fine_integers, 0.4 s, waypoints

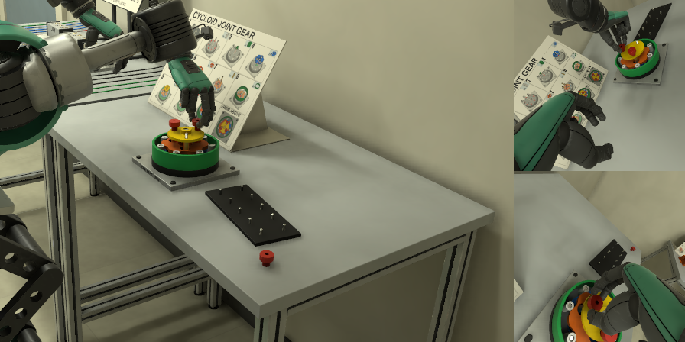R 521 -17 965, 0 0 -100, 8 -100 0, 22, tips 15 29 125, 25 66 126, 6 66 126, -10 43 56, -22 42 51. L 431 263 1023, 0 0 -100, -74 67 0, 36, tips 15 -21 125, 24 -72 126, 6 -72 125, -10 -40 66, -21 -39 59. Base. Camera -218 -1182 1469, 56 71 -41, 80 -59 7
52105,-1740,96549,-31346,-1281,-3,2219,1545,2855,12469,2514,6566,12633,612,6582,12620,-978,4267,5615,-2195,4159,5050,43112,26291,102301,-12728,28720,-68,3602,1532,-2134,12451,2404,-7245,12551,607,-7227,12473,-982,-4034,6582,-2145,-3873,5909,0,0,0

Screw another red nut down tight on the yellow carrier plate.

51988,-1847,96546,-27220,-15658,54,3456,1540,2266,12472,2414,7175,12529,614,7148,12522,-975,4040,6257,-2099,3931,5689,43097,26252,102271,-12724,28718,-57,3635,1494,-2161,12441,2405,-7236,12552,609,-7232,12470,-983,-4033,6590,-2124,-3876,5917,-6,-2,-1
